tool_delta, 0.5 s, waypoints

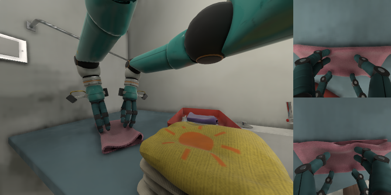R -89 119 402, -14 98 -12, 49 -4 -87, 60, tips 0 -39 146, 12 38 146, -12 38 147. L -163 120 362, 19 98 6, -48 4 88, 59, tips 0 39 145, 12 -38 146, -12 -37 146. Base. Head -3 3. Camera 156, 0 5 100, 100 0 0

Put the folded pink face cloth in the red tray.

R504500511500500498500t500500500i500500500m500500500 L499501512500500499501t500500500i500500500m500500500 B500500500 E501501
